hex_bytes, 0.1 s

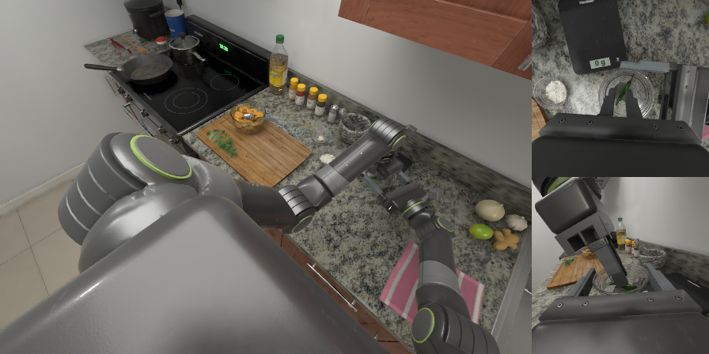R 356 564 416, -41 0 91, 91 0 41, 90. L 352 571 422, 32 94 14, 42 0 -91, 18. Camera 1631, 0 81 58, 100 0 0

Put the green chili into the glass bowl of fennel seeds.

80080080080080080045580B7FF7F5800800800CB4
